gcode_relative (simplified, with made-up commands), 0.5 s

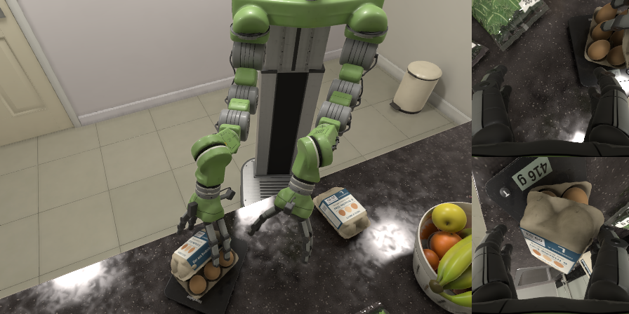R 743 -337 105, 43 -13 -90, 68 70 22, 126, tips 18 -74 146, 18 74 147, -18 74 147, -18 -74 147. L 744 -137 110, 52 -30 -80, -50 -86 0, 126, tips 18 74 146, 18 -74 147, -18 -74 147, -18 74 147. Camera 1111 -242 860, -66 -1 -75, 0 100 -1

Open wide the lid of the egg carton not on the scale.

T1 G91 G1 X-65.8 Y-67.2 Z42.9 A-7.5 B7.2 C-0.7 S126.1
T2 G91 G1 X-2.3 Y2.8 Z31.4
